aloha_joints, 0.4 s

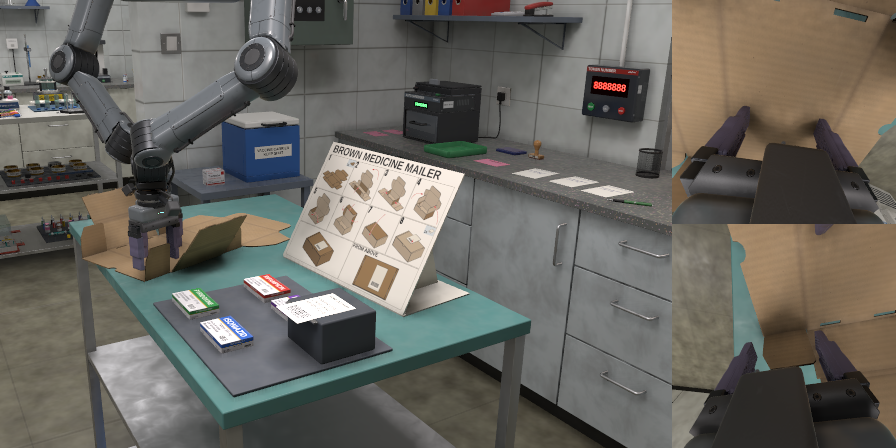R joints -29 26 -94 81 48 -47 -34, -191 -102 46, 0 0 -100, 100 -1 0, 84. L joints -21 17 -86 79 36 -55 -36, -76 26 15, 0 0 -100, -100 2 0, 92. Torso joints 756. Base. Camera -1092 -1242 560, 77 56 -29, 59 -81 1
[-0.360, 0.289, -1.497, 1.371, 0.623, -0.966, -0.623, 0.98, -0.504, 0.446, -1.645, 1.420, 0.839, -0.821, -0.591, 0.89, 0.756, 0.000, 0.000, 0.000]

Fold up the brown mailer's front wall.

[-0.361, 0.271, -1.477, 1.326, 0.589, -0.938, -0.605, 0.98, -0.488, 0.465, -1.631, 1.467, 0.831, -0.847, -0.610, 0.89, 0.755, 0.000, 0.000, 0.000]
